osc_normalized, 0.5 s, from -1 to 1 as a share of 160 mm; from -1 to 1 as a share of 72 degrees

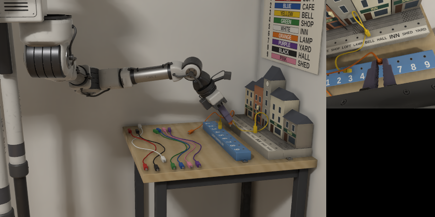R 821 224 104, 60 2 -80, 3 -100 0, 11. Base. Camera 318 -1146 517, 19 95 -25, 98 -19 0

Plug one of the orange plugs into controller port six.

[0.017, -0.022, -0.168, 0.000, 0.000, 0.000, 1.00, 0.000, 0.000, 0.000]
